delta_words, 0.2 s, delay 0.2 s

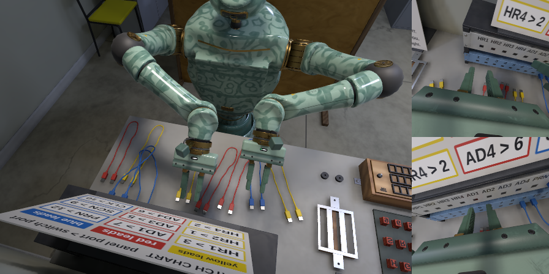R -53 619 239, -17 65 -74, -97 2 24, 27. L 124 616 260, -18 64 -75, -97 0 24, 27. Base. Camera 805, -1 82 57, 100 2 0

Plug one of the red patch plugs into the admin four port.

R left 2 tipaway 0 L left 2 away 1 tipaway 0 B500519500
